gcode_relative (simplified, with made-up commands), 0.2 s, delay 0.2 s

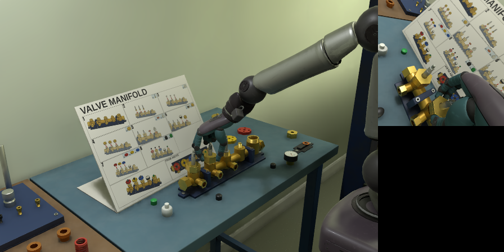R 500 160 86, -1 0 -100, 85 52 0, 28, tips 14 25 124, 24 68 125, 6 69 125, -10 43 56, -22 41 51. Base. Camera -217 966 632, 65 -65 -38, -71 -70 -1

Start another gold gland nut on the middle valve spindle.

G91 G1 X0.2 Y0.4 Z-0.2 A0.4 B0.2 C-12.3 S12.6
